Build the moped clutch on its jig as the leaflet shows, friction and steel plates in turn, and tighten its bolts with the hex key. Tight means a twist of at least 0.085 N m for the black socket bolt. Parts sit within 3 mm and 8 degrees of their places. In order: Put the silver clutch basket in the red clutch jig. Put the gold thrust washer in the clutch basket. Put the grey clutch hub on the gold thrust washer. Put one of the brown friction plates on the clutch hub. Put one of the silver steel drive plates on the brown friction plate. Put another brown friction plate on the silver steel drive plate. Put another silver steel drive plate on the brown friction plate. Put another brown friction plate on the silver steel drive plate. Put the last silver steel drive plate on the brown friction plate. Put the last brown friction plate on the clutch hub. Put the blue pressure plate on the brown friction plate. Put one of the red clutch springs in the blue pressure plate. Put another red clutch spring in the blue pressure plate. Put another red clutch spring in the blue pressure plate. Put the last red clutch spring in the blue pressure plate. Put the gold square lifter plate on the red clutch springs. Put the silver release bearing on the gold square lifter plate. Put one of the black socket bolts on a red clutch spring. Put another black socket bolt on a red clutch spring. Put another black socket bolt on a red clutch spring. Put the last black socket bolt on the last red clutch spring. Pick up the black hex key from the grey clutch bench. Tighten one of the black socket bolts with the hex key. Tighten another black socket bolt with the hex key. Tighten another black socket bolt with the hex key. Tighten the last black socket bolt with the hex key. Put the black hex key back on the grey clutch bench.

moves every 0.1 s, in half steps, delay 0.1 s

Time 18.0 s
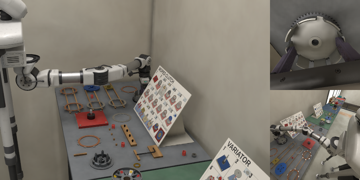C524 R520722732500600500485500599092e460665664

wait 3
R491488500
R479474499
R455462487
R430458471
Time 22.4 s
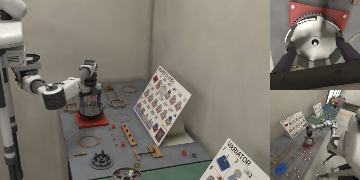C524 R447710661499600499577501564092e421657574

R500502500
hold
hold
R500498500
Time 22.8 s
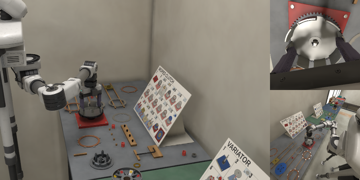C524 R447711661499600499577501564092e421657574

R498498499
hold
hold
R500498500
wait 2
R502498501
R500502500
R500504500
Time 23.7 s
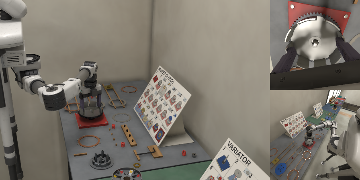C524 R447711661499600499577501564092e421658574

R500506500
R500506500
R498506499
hold
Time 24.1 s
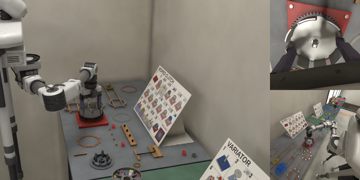C524 R447713661499600499577501564092e421658574

R500498500
hold
hold
hold
R500498500500500500491
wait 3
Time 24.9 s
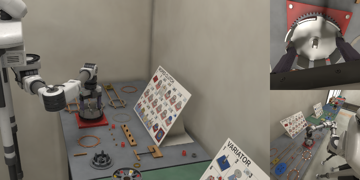C524 R447714661499600499577501564092e421659574

hold
hold
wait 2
R500480500
R502462496500500500503
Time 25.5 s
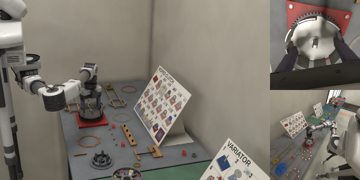C524 R447713661499600499577501564083e421659574

R514460476
R530470450500498500461
R548482423
R560494402
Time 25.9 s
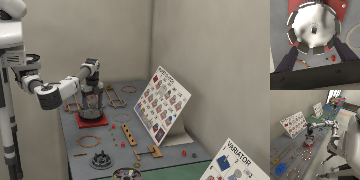C524 R451705654499600500577501564086e417656572

R565500391
R568504390
R568508390498498499500
R568512390
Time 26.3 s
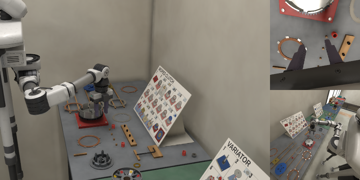C524 R466705631499600500576501564044e405658566

R568512390e486518493
R567514392
R567518392
R569520393498498499500
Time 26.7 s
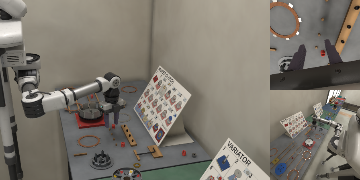C524 R481708608499600500576501565044e402661565

R569520393
R569524393
R569526393
R567530397499498497500
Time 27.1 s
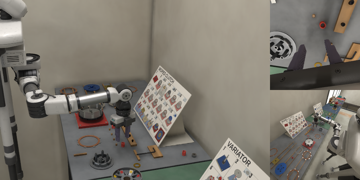C524 R496713585499600500576501566044e406662566

R564538402
R559542408
R544542435498500499500
R527536462
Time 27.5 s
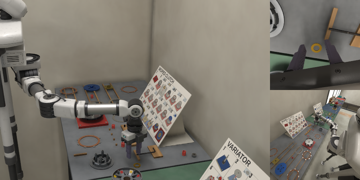C524 R509720564500600501575500566044e417665572

R514522485
hold
hold
hold
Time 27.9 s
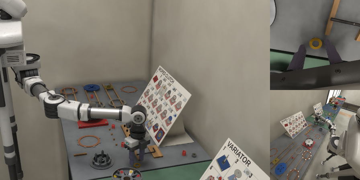C524 R511724561500600500575500566044e421667574

R504510500
R505520498
R504522500
R503516499
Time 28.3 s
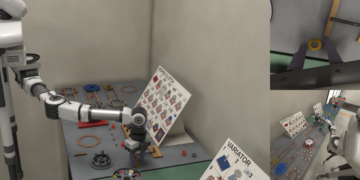C524 R512727561500600500575500566044e422668575

R501508498
hold
R500502500
hold
R500502500499500502483
hold
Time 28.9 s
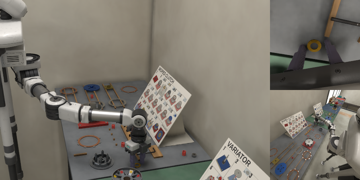C524 R512728561501600500575500566044e422669575

hold
R500502500500500500500
hold
hold
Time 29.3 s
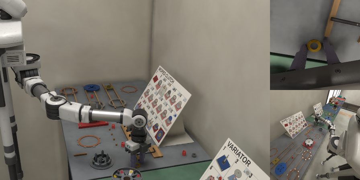C524 R512728561500600500575500566031e422669575

R500502500500500500497
hold
hold
R496482503
R492460512
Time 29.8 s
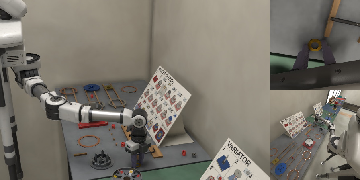C524 R512728561500600500575500566029e422669575

R480438533
R464430556e459476474
R452436577
R444448591
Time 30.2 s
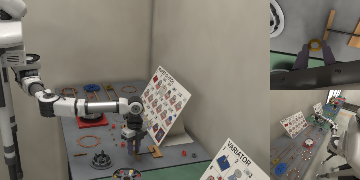C524 R506715569500600499575500566029e417664571

R440460598
R438468599502498501500
R437474601
R436478602
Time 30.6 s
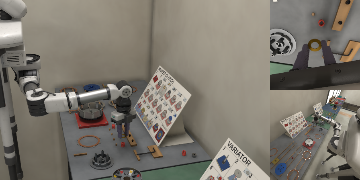C524 R493707590500600499574500567029e407660566

R438482603
R438486603
R437488605
R435490604e505500503
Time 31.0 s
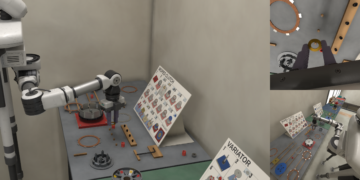C524 R479704612500600499574501567029e402658565

R437494605
R437498605
R437498605503498499500
R437500605
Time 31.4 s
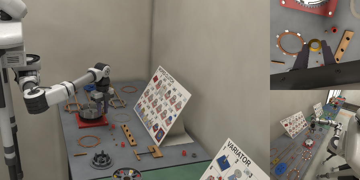C524 R464703633500600499574501567029e404658566

R437506605
R439512601
R449520584
R462526562
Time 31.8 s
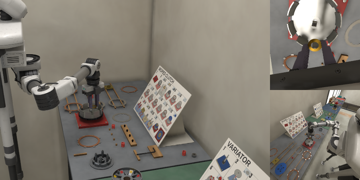C524 R451705654500600500574500568029e414655570

R479530534
R491532514
R498520504
hold
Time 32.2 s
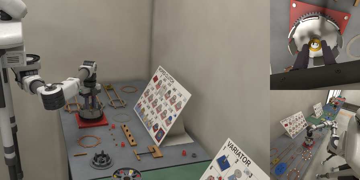C524 R446711661500600500574500567029e420657574

hold
R501500498
R503502499
R503504499497500501500
R503506499
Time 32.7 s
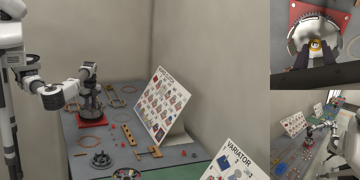C524 R447711661500600500574500567029e420657574

R503506499
R500506500
hold
R500504500
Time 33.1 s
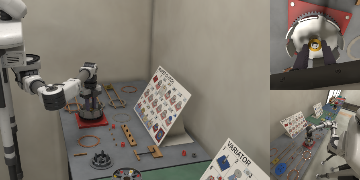C524 R447713660499600499574501567029e420657574

R500504500
R500504500
R500504500
R500508500
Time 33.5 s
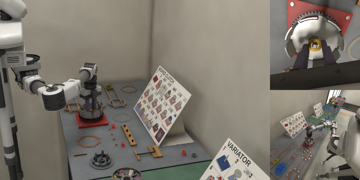C524 R447714660499600499574501567029e420658574

R500510500
R500510500
R500510500
R500508500
